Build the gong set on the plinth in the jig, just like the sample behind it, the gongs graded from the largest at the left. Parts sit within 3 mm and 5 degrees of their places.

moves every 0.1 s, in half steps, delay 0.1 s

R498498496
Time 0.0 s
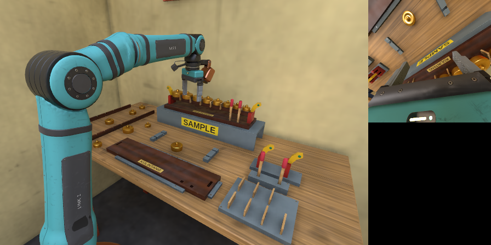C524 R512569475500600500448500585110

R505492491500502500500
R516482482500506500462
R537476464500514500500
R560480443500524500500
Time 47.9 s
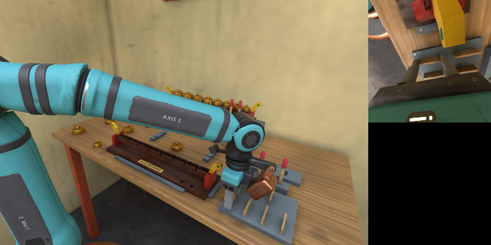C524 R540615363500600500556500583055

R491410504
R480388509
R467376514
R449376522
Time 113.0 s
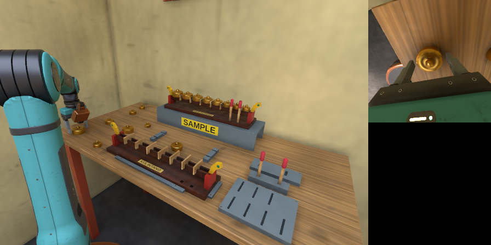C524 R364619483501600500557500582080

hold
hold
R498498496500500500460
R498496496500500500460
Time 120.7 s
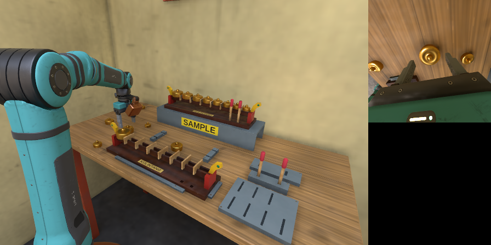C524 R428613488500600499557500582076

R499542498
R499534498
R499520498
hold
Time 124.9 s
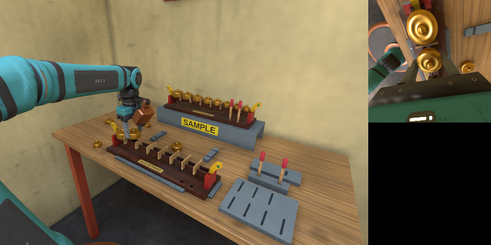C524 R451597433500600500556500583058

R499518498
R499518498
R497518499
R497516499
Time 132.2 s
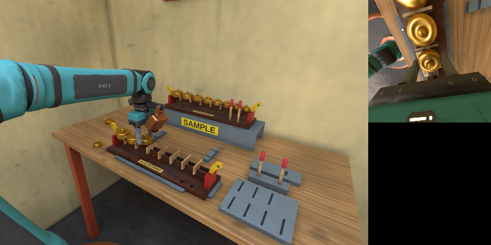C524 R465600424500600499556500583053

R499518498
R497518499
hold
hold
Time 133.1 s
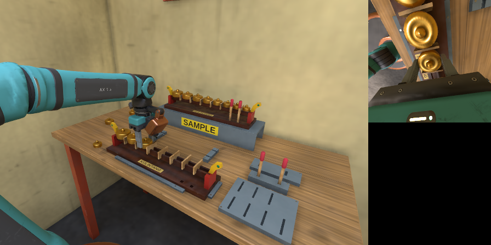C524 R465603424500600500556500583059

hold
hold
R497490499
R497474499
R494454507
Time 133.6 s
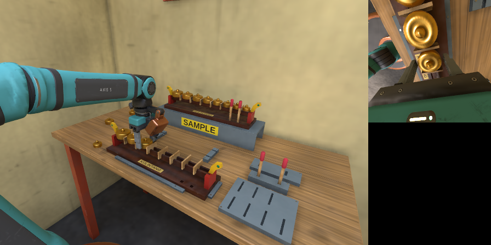C524 R465603424500600499556500583065

R489434520502498499500
R477430547500494500503
R462438578500488500500
R447456604500484500500
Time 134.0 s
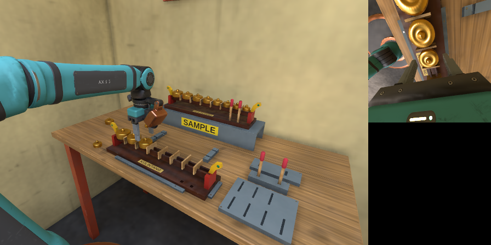C524 R463594427501600500555500583067

R438472618500482500500
R431486622500482500500
R428494621501482502500
R423502620501482502500
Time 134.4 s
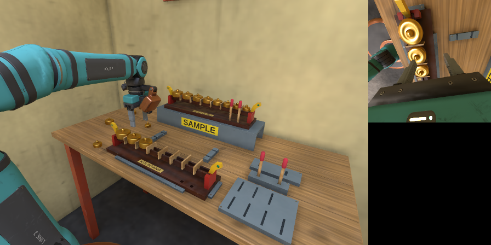C524 R453588448501600499546500589068

R423506618501482502500
R417512616503482501500
R416514613503480501500
R412518610503480501500
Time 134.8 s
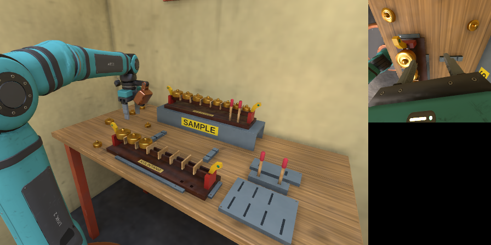C524 R442589465501600499538500592068

R411520606501482502500
R408524605501482502500
R405526602501482502500
R403530599501482502500
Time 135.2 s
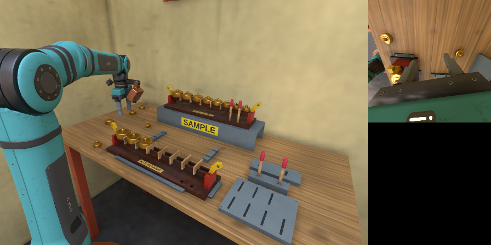C524 R425593485501600499527501596068

R402532595503482501500
R400538591503482501500
R399542589503482501500
R404546581501484502500
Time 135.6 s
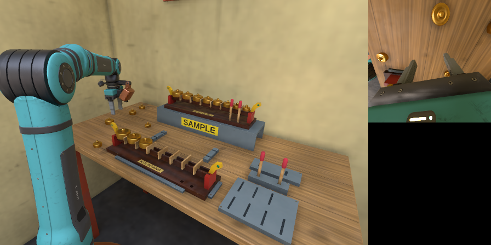C524 R409599501501600500517500599068

R413550570501486502500
R432550554501488502500
R455548532
R477538517
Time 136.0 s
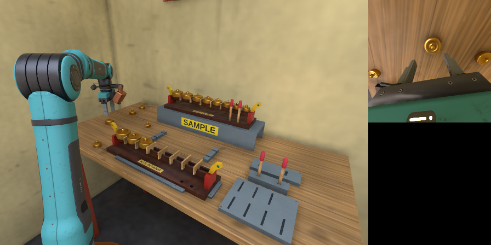C524 R396607513500600500509500600068

hold
hold
hold
hold
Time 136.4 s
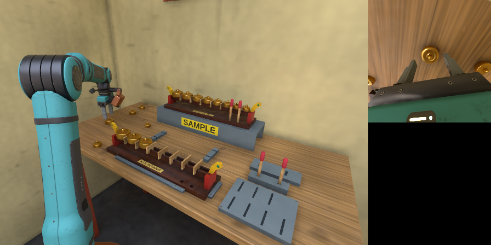C524 R394611515500600500508500600068

R499506498
R499516498
R502532499
R501540497
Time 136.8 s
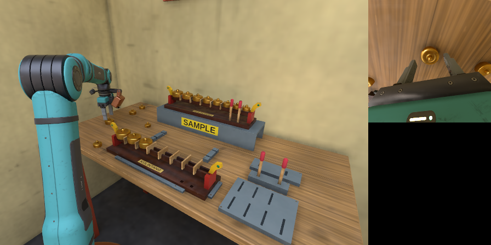C524 R394614515500600500508500600068

R499540498
R498534496
R499520498
R499508498500500500460
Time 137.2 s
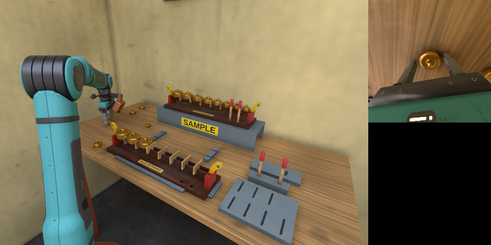C524 R394620515500600500508500600068

R501500497500500500460
R499498498500500500460
R499496498500500500460
R499494498500500500490
R500480496502500499490
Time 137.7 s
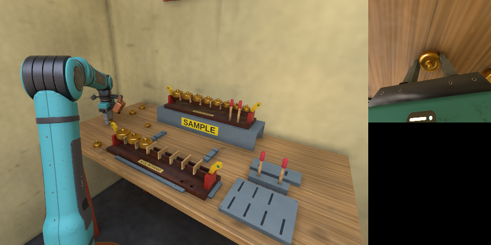C524 R394621515500600500508500600050

R503464492502496499490
R516444476500484500500
R534432457500468500500
R556426432500450500500
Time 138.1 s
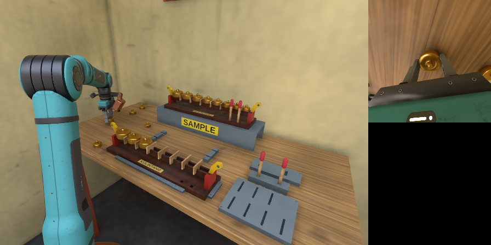C524 R395615513500600500503500600050

R569428413500438500500
R580434402500430500500
R584440396499424498500
R585446395499422498500
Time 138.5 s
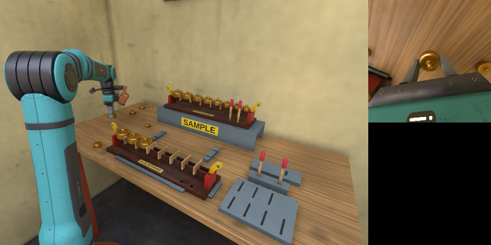C524 R405605501500600500473500596050

R587448393499420498500
R587452393499420498500
R588454392499420498500
R588458390500420500500
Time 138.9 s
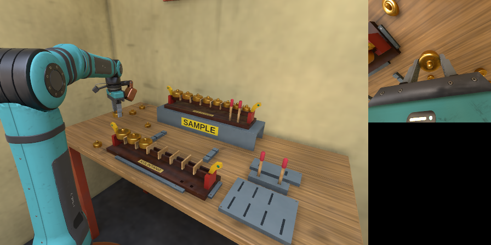C524 R421596482500600500429500570050

R588462390500420500500
R589464389500418500500
R589466389499418498500
R591468389501418497500
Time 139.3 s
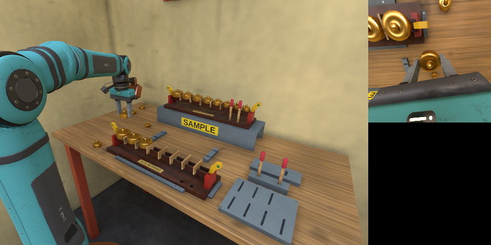C524 R436590464499600500405499531050

R591472389501418497500
R590476387499418498500
R590482387499416498500
R591488389499416498500
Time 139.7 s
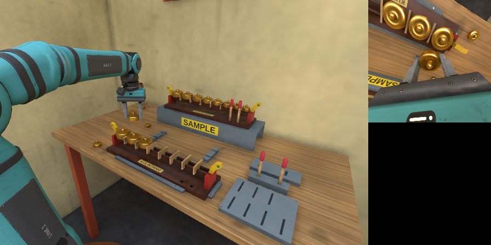C524 R452585446500600501401500484050

R591494389499416498500
R591504389499418498500
R588518392498420496500
R577540406498430496500
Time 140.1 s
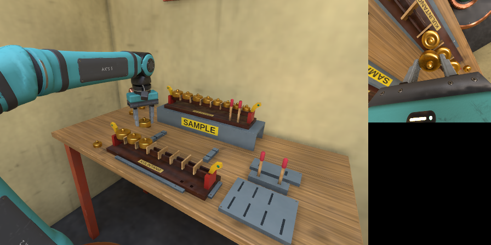C524 R467585428499600501420500440050

R562556423498444496500
R539562450497462499500
R521554473
R509536490
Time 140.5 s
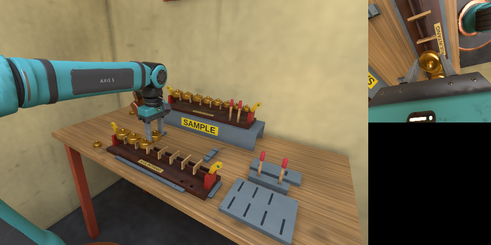C524 R477594416500600501442500418050

hold
hold
R497498499502500499500
R497498499
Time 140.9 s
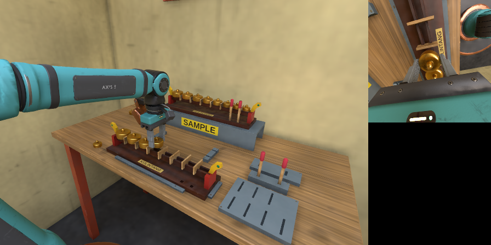C524 R477598415500600500444500417050

hold
hold
R499502498
R499506498
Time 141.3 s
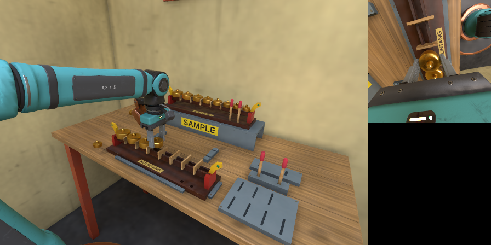C524 R477598415500600501444501417050

R499512498
R499516498
R499518498
R499520498
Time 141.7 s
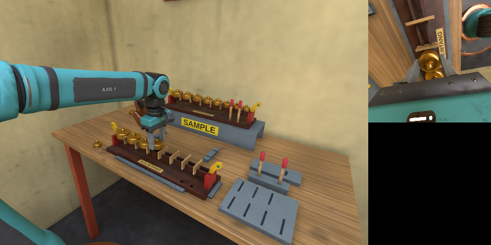C524 R478601415500600501444500417050

R499518498
R497516499
R497510499
R497506499
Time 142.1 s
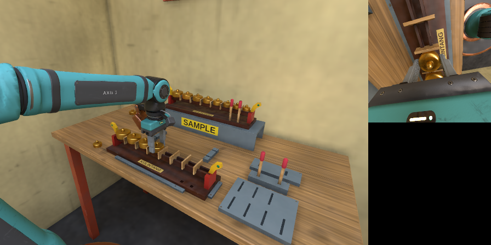C524 R478604415500600501444501417050

hold
hold
R499500498500500500511
hold
hold
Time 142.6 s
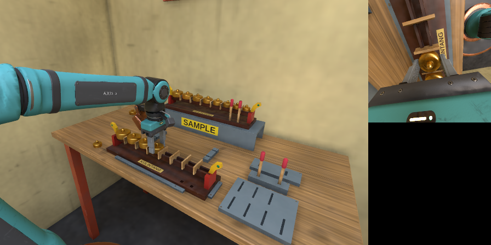C524 R478604415500600500444500417061

hold
R497490499
R497472499
R493452509
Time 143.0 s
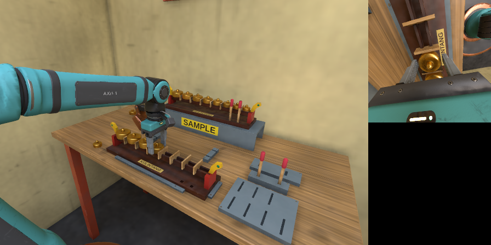C524 R478603415500600500444500417061

R486432528
R475428559500500500503
R460438589
R449456614
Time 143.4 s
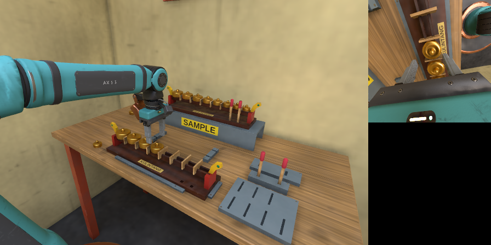C524 R474592423500600500444501417064

R443472629
R441484635
R440492637
R439498635
